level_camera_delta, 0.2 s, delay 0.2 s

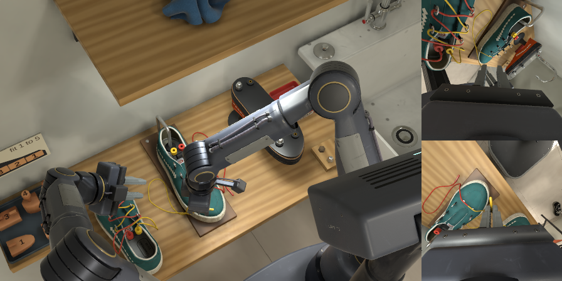R -16 1204 556, 0 100 0, -11 0 -99, 4. L -163 1131 569, 61 71 36, 22 -59 78, 22. Base. Camera 2135, 0 85 53, 100 -1 0

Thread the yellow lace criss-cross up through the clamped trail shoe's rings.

R505507535500457500496 L525523523525529516500 B500500500
